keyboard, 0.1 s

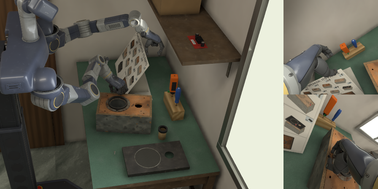R -57 1279 1604, 4 100 -1, 98 -4 -19, 9, tips 18 30 106, 18 64 108, 6 43 74, -10 41 65, -22 39 59. L 127 1062 1717, 0 100 0, -98 0 -21, 52, tips 15 -13 125, 24 -80 125, 6 -80 126, -10 -40 66, -21 -39 59. Base. Camera 1415, 4 62 78, 100 -6 0

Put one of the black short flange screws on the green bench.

R> a1 f3
